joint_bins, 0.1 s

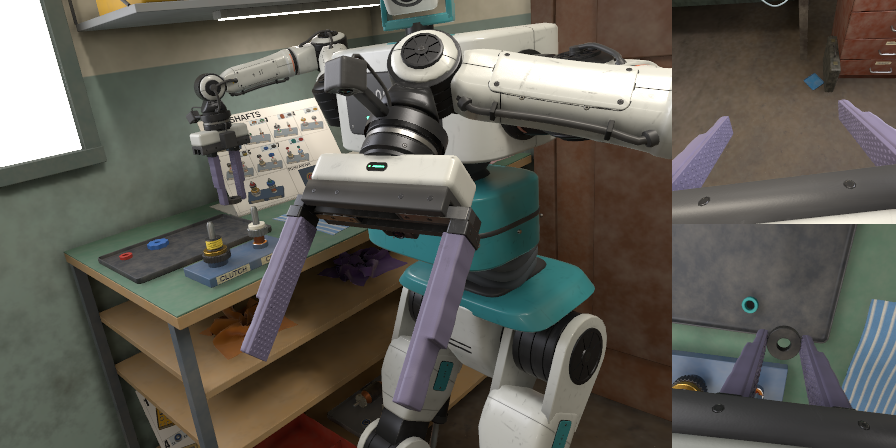R joints 67 130 -73 117 -78 83 -108, 166 -570 112, -1 0 -100, -99 -11 1, 39. L joints 83 67 -68 131 -127 93 -106, 511 319 211, 69 20 -69, 29 -96 0, 128. Torso joints 324. Base. Camera 687 615 429, -53 -78 -31, -79 59 -14

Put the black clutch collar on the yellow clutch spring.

125 122 138 132 130 132 140 69 128 128 128 128 128 128 128 255 128 128 128 128
